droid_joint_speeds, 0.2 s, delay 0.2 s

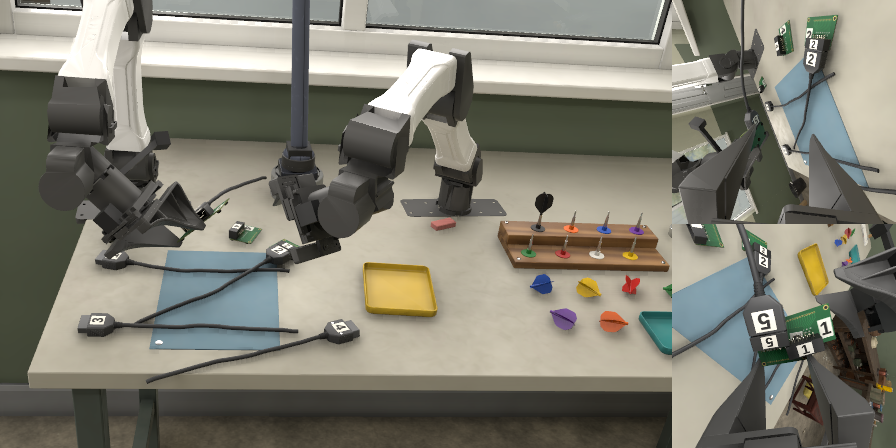R joints -9 4 117 53 43 21, 336 -208 913, 18 71 -68, 37 59 71, 54. L joints 35 45 56 74 35 -13, 333 -59 919, -44 -70 -57, 55 29 -78, 69. Camera 1352 -203 1500, -86 18 -49, 16 98 8

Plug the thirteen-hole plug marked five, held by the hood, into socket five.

[0.18, -0.34, 0.05, 0.38, 0.67, 0.06, 0.42, 0.32, -0.18, 0.12, 0.00, 0.39, -0.33, 0.08]
